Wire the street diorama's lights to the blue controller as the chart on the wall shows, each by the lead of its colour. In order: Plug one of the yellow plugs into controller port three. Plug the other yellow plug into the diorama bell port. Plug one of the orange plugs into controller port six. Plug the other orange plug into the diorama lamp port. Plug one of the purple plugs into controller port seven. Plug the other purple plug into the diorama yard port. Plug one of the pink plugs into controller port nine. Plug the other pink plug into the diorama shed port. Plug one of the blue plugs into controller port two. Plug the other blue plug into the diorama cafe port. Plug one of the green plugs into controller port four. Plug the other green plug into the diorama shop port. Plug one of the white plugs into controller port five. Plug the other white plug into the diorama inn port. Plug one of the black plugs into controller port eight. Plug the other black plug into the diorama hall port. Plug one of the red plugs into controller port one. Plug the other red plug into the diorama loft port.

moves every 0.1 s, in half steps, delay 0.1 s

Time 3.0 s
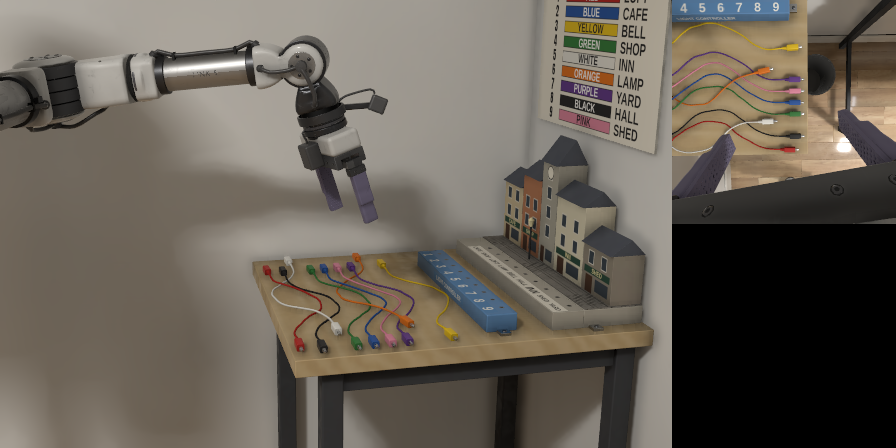C515 R506579566529596505540493409110e399532562

B508507500
B515514500
B523522500
B530528500
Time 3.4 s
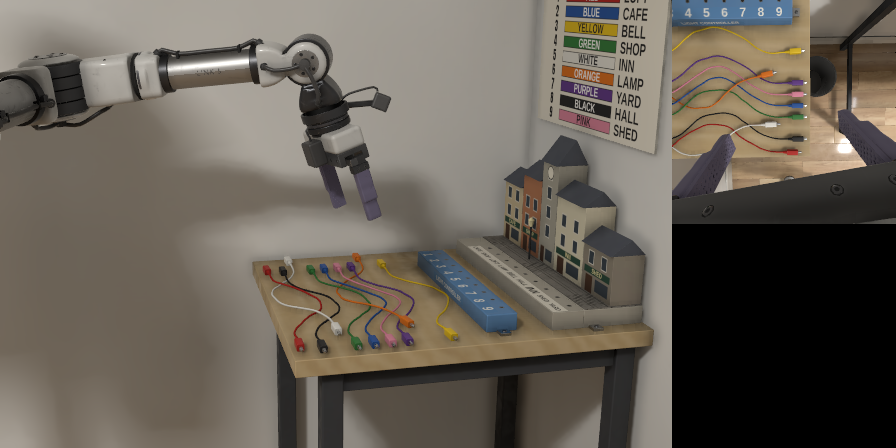C515 R508578569529595505540493409110e401532565

B535533500
B538536500
B541539500
B543540500
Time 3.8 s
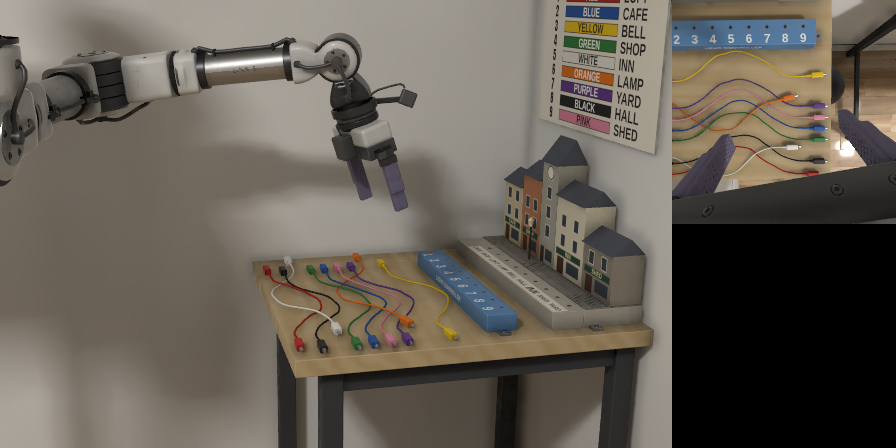C515 R520579586529595505540493409110e413532582

B543540499
B540538499
B537535500
B533531500
